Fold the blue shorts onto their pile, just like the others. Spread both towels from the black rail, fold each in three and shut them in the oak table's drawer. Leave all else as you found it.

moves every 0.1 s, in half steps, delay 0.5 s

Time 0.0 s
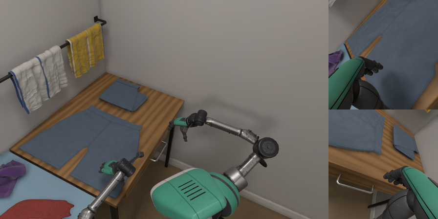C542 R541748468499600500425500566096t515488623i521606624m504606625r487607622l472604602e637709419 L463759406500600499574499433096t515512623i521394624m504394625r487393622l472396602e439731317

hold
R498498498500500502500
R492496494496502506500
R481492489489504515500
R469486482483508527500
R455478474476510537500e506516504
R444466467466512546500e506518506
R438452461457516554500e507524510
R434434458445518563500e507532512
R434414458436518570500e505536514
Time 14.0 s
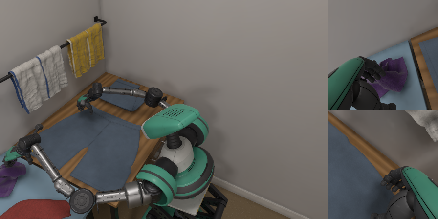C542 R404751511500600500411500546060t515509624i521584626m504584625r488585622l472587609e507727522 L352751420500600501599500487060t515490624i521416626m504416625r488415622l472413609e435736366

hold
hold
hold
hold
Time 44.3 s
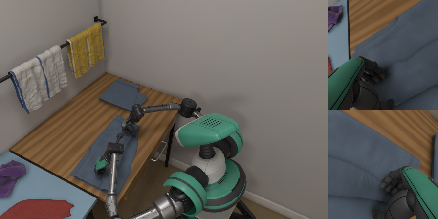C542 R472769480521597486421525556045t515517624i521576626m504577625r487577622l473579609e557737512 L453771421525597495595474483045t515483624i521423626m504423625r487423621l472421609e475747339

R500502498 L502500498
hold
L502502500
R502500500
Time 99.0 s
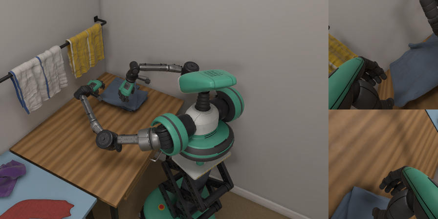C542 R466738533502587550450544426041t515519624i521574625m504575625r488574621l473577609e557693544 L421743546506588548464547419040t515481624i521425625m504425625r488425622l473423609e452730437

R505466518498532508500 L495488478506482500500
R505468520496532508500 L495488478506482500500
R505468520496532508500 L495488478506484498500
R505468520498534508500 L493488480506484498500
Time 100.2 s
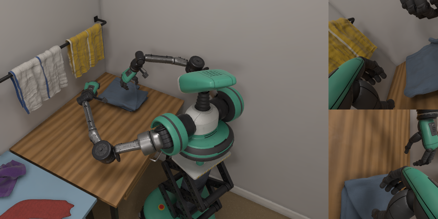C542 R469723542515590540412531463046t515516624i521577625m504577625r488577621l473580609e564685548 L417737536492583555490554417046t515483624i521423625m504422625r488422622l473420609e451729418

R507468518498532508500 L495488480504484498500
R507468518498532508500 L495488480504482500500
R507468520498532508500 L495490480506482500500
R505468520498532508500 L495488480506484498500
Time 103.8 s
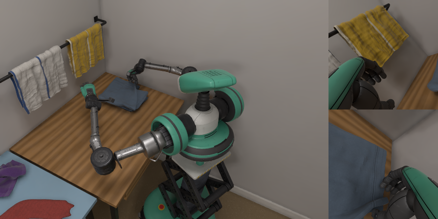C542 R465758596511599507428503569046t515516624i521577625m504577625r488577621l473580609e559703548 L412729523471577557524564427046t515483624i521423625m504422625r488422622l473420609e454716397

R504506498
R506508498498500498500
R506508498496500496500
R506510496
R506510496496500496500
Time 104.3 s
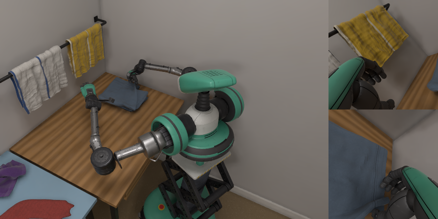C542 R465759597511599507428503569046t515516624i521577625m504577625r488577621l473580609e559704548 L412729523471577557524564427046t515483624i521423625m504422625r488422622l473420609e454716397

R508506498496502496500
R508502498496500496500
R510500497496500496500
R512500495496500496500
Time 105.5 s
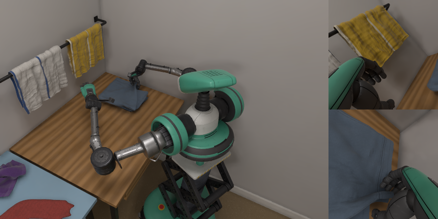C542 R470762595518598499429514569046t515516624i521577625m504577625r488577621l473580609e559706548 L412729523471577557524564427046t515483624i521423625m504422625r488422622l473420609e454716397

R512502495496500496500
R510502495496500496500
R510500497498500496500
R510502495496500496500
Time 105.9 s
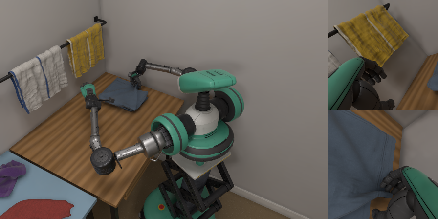C542 R472762594522598496429519568046t515516624i521578625m504578625r488577621l473580609e559705548 L412729523471577557524564427046t515483624i521423625m504422625r488422622l473420609e454716397

R512502495496500496500i500499500
R512502495496500496500
R510500497496500496500
R510500497496500494500
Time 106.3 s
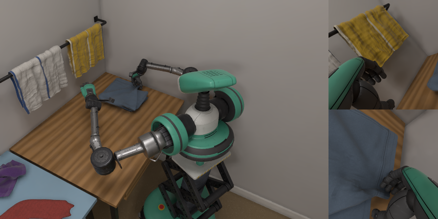C542 R475763593524597493430522568046t515516624i521578625m504578625r488577621l473580609e560705549 L412729523471577557524564427046t515483624i521423625m504422625r488422622l473420609e454716397

R510500495496500494500
R510500495496500496500i499499500
R512500497496500496500
R512500497496500496500
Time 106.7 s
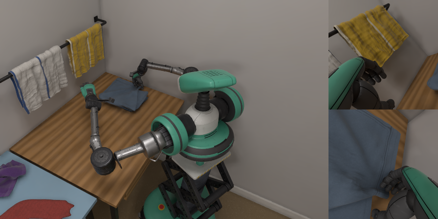C542 R477763592527596491430526567046t515516624i521577625m504578625r488577621l473580609e561705550 L412729523471577557524564427046t515483624i521423625m504422625r488422622l473420609e454716397

R512500497496500496500
R508500498
hold
Ri501500500
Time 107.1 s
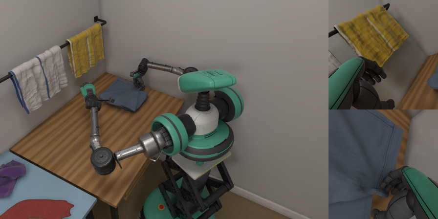C542 R479763591530595488431530566046t515516624i521577625m504578625r488577621l473580609e561705550 L412729523471577557524564427046t515483624i521423625m504422625r488422622l473420609e454716397

hold
hold
R498488498
R496474496
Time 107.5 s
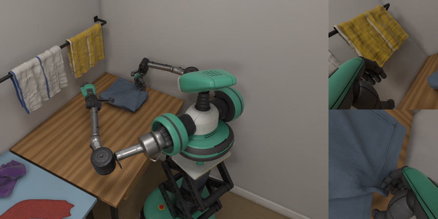C542 R481763591532594485432533565046t515516624i520577625m504578625r488577621l473580609e562705551 L412729523471577557524564427046t515483624i521423625m504422625r488422622l473420609e454716397

R494464496
R494462496
R493448484502494500500
R494432466506484504500e527456521
R496422458508478506500e539448524
R498422456508478506500e531452516
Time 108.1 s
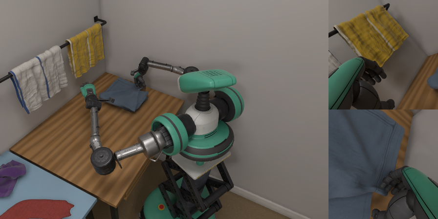C542 R481761590532594486432533565046t515516624i521577625m504578625r488577621l473580609e561704550 L412729523471577557524564427046t515483624i521423625m504422625r488422622l473420609e454716397

R496422456506478504500e524456505
R496422458506478504500
R496420458508478506500
R496422456508478506500
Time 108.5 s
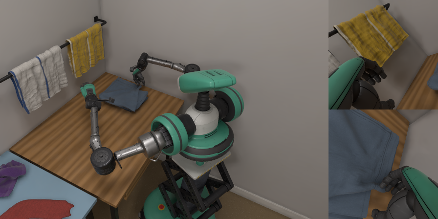C542 R479750587532594490428531562046t515516624i521577625m504578625r488577621l473580609e563698551 L412729523471577557524564427046t515483624i521423625m504422625r488422622l473420609e454716397

R496420456506478506500
R496422458506478504500
R496448472504484502500
R499480488
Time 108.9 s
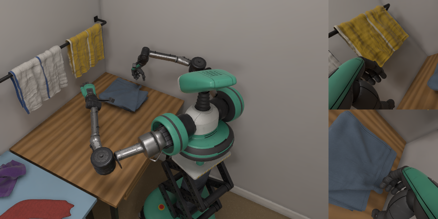C542 R479733578529596501418525551046t515516624i521577625m504578625r488577621l473580609e569688553 L412728523471577557524564427046t515483624i521423625m504422625r488422622l473420609e454716397

hold
R500500502
hold
B500502508
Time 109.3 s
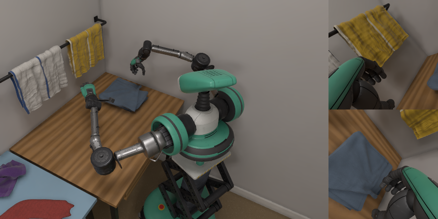C542 R478716569525596512409519538046t515516624i521577625m504578625r488577621l473580609e572681553 L412729523471577557524564427046t515483624i521423625m504422625r488422622l473420609e454716397

B500505523
B500508540
R496500494502500500500 B500511554
B500513562
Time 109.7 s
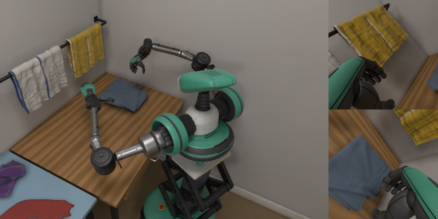C542 R478714567524596513408518535046t515516624i521577625m504578625r488577621l473580609e572680552 L412729523471577557524564427046t515483624i521423625m504422625r488422622l473420609e454716397

B501513563
B501512558
B500510546
R502498504 B500506530
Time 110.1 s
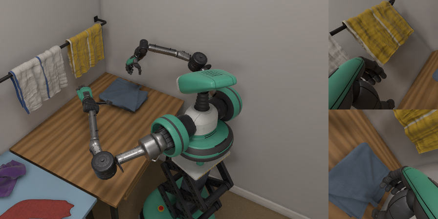C542 R469714560523596514406518530046t515516624i521577625m504578625r488577621l473580609e564680551 L407729512468577555529564428046t515483624i521423625m504422625r488422622l473420609e456716388

hold
hold
hold
hold
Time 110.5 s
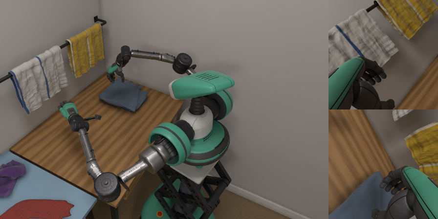C542 R446714535520596519402518512046t515516624i521577625m504578625r488577621l473580609e541680544 L393729476458577549542564435046t515483624i521423625m504422625r488422622l473420609e465716365

hold
hold
hold
hold
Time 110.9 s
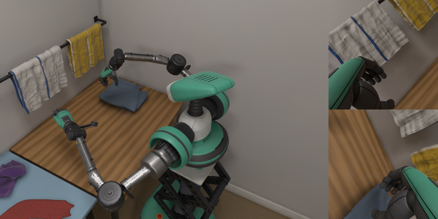C542 R440714528519596520402518507046t515516624i521577625m504578625r488577621l473580609e535680541 L391729466456577547545564437046t515483624i521423625m504422625r488422622l473420609e469716358

hold
hold
R491504517492508508500 L497496516510496493500
R480510533485516517500 L494494536517490487500
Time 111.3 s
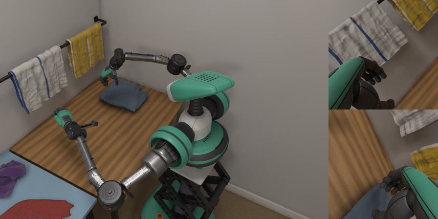C542 R440714528519596520402518507046t515516624i521577625m504578625r488577621l473580609e535680542 L391729466456577546545564437046t515483624i521423625m504422625r488422622l473420609e469716358

R476516543483520519500 L495494546519488483500
R476516543483520519500 L495492546519488483500
R476514541483520521500 L494492542521490483500
R476512539483520521500 L494492542521490485500
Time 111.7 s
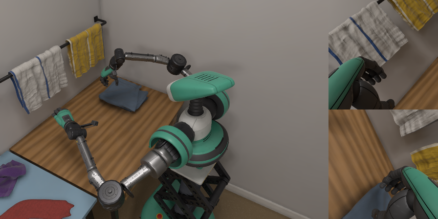C542 R440714528519596520402518507046t515516624i521577625m504578625r488577621l473580609e535680542 L391729467456577546545564437046t515483624i521423625m504422625r488422622l473420609e469716358

R476514537483518521500 L494492542521488485500
R476514539483518521500 L494494544519488485500
R476516539483520519500 L494494544519490485500
R476514539483520519500e511518511 L494494544521490485500
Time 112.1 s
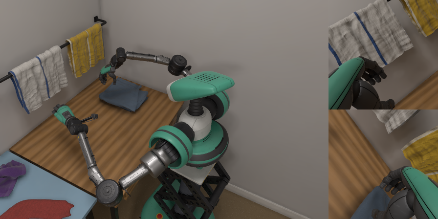C542 R435716536508599506402507518046t515516624i521577625m504578625r488577621l473580609e537685546 L390727476461575553557565450046t515483624i521423625m504422625r488422622l473420609e465726366

R476514537483520521500e509516512 L494492542521488483500
R478514539483520521500 L494492542519488483500
R478514539483520521500 L496492544519488485500
R476516539483520519500 L496494544521488485500
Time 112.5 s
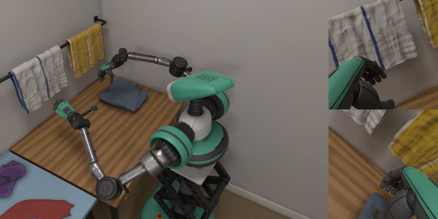C542 R429719544493599492405496531046t515516624i521577625m504578625r488577621l473580609e540690550 L389726485465570562568565465046t515483624i521423625m504422625r488422622l473420609e462736377

R476516537483520519500 L494494544521490485500
R476516535483520521500 L494494542519490485500
R478514537483520521500 L496494542519488485500
R480514539483520521500 L498494544521488485500
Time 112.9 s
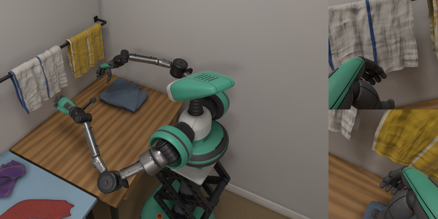C542 R423722552477595481412488546046t515516624i521577625m504578625r488577621l473580609e541694552 L387724495468565569578559481046t515483624i521423625m504422625r488422622l473420609e462743390

R492512540483520521500 L503500546519490485500e511512555
R507510546483520521500 L509508546517490485500e515512551
R515508547483520521500 L515512547517490487500
R515506547481520521500 L517512547517490487500
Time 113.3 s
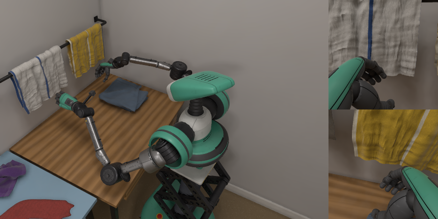C542 R417725559460588473422483560046t515516624i521577625m504578625r488577621l473580609e541699553 L386722505469558576586551496046t515483624i521423625m504422625r488422622l473420609e462748403

R512508545481520521500e525514517 L517512547517490487500
R512508545483522521500 L515512547517490487500
R512510545483522521500 L515514547517490485500e516500543
R512508545481520521500 L515512547517490485500e508490534
